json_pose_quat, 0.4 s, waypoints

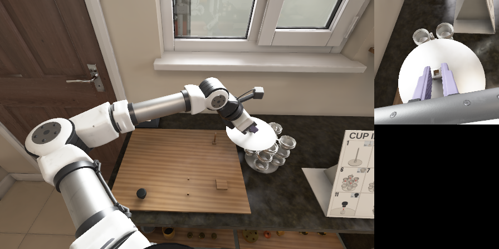R 609 -343 229, 2 -71 -71, -100 -3 0, 18. Base. Head -15 43. Camera 250 -22 640, 71 -19 -68, -26 -97 0
{"arm": {"position": [0.609, -0.343, 0.229], "rotation": [0.266, 0.662, -0.645, 0.274], "gripper": 0.018}, "base": [0.000, 0.000, 0.000], "head": [-0.263, 0.749]}

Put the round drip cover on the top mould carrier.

{"arm": {"position": [0.612, -0.424, 0.229], "rotation": [0.265, 0.660, -0.646, 0.277], "gripper": 0.000}}
